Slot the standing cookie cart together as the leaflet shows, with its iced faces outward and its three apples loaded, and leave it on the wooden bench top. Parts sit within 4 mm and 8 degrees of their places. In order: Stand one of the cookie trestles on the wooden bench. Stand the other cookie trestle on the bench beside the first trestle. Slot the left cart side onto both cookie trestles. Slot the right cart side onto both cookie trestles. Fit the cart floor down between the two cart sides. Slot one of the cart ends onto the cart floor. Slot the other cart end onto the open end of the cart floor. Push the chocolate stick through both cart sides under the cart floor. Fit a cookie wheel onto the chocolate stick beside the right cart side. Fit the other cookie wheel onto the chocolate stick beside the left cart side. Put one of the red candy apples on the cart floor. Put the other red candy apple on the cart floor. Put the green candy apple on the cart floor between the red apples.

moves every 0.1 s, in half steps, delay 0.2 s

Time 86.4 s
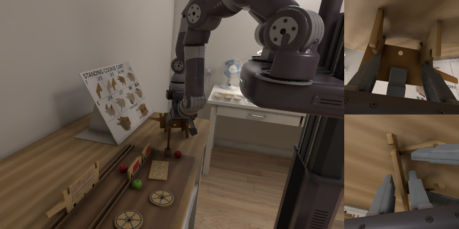C520 R509597495500600500526500403026e527473493 L511599487480564574403500475071e522492443

hold
hold
hold
hold
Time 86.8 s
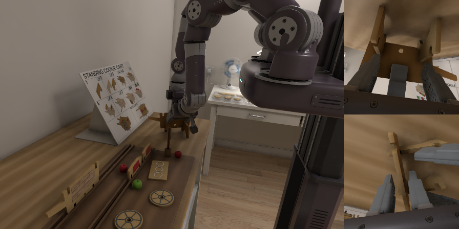C520 R509597495500600500526500403026e528473493 L511597487481564574403500475071e523490443

hold
hold
hold
R503500500
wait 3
R501482498 L504474488
R501468498 L508452476499500502500
R502462497 L506452465491504506500
